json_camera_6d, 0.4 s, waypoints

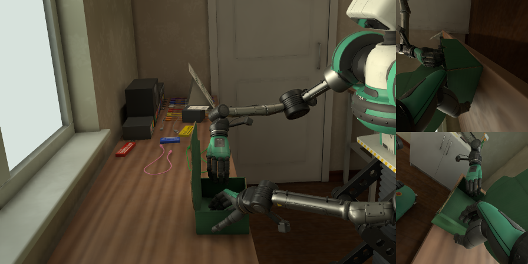R 89 152 1308, 5 96 28, -8 29 -96, 35, tips 15 22 124, 21 72 125, 4 72 125, -13 73 122, -28 75 109. L 54 258 1109, -69 64 34, -17 31 -94, 35, tips 15 -22 124, 21 -72 126, 4 -72 125, -13 -72 121, -27 -75 110. Base. Camera 1371, -5 -95 -30
{"right": {"position": [0.089, 0.152, 1.308], "rotation": [0.995, -0.030, -0.090, -0.078, 0.286, -0.955], "gripper": 0.035, "thumb": [0.015, 0.022, 0.124], "index": [0.021, 0.072, 0.125], "middle": [0.004, 0.072, 0.125], "ring": [-0.013, 0.073, 0.122], "little": [-0.028, 0.075, 0.109]}, "left": {"position": [0.054, 0.258, 1.109], "rotation": [0.702, 0.703, 0.111, -0.166, 0.313, -0.935], "gripper": 0.035, "thumb": [0.015, -0.022, 0.124], "index": [0.021, -0.072, 0.126], "middle": [0.004, -0.072, 0.125], "ring": [-0.013, -0.072, 0.121], "little": [-0.027, -0.075, 0.110]}, "base": [0.000, 0.000, 0.000]}

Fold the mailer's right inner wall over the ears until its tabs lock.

{"right": {"position": [0.087, 0.130, 1.324], "rotation": [0.993, -0.021, -0.120, -0.118, 0.096, -0.988], "gripper": 0.036, "thumb": [0.015, 0.022, 0.124], "index": [0.021, 0.072, 0.125], "middle": [0.004, 0.072, 0.125], "ring": [-0.013, 0.073, 0.122], "little": [-0.028, 0.075, 0.109]}, "left": {"position": [0.054, 0.258, 1.109], "rotation": [0.702, 0.704, 0.111, -0.166, 0.313, -0.935], "gripper": 0.036, "thumb": [0.015, -0.022, 0.124], "index": [0.021, -0.072, 0.126], "middle": [0.004, -0.072, 0.125], "ring": [-0.013, -0.072, 0.121], "little": [-0.027, -0.075, 0.110]}, "base": [0.000, 0.000, 0.000]}
